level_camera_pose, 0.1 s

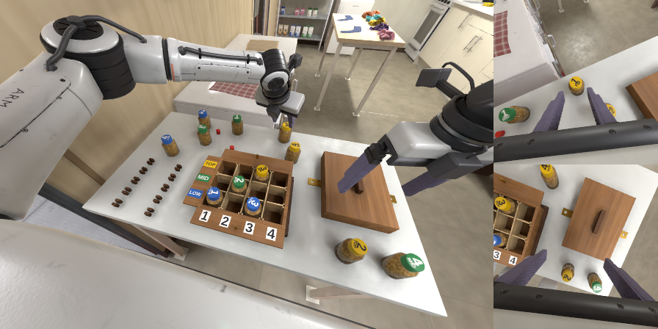R 277 312 189, 1 99 11, 100 0 -5, 128. L 130 371 498, 29 84 46, 85 -1 -53, 51. Base. Head 15 51. Camera 500, 0 78 63, 100 0 0
R569578297501599511600500495128 L533593374529584546585499447051 B500500500 E500500

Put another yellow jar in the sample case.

L538595382532582547582500443051
